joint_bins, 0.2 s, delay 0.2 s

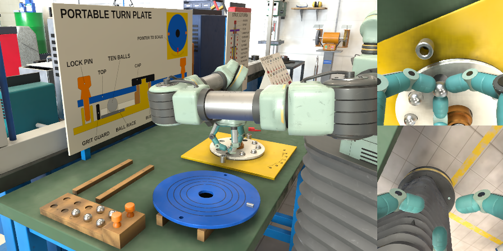R joints 118 68 -96 129 -111 123 -14, 342 -314 169, 0 0 -100, -83 -56 0, 40, tips 0 -28 133, 24 14 133, -24 13 133. L joints 83 37 -81 112 -134 118 73, 456 156 30, 0 0 -100, 78 63 0, 14, tips 0 16 132, 13 -7 132, -13 -7 132. Torso joints 292. Base. Camera -299 743 424, 82 -48 -31, -50 -87 1

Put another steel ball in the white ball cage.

128 128 128 128 128 128 128 71 128 128 128 128 128 128 128 128 128 128 128 128 128 128 128 128 40 128 129 128 129 127 128 127 127 128 128 128 128 128
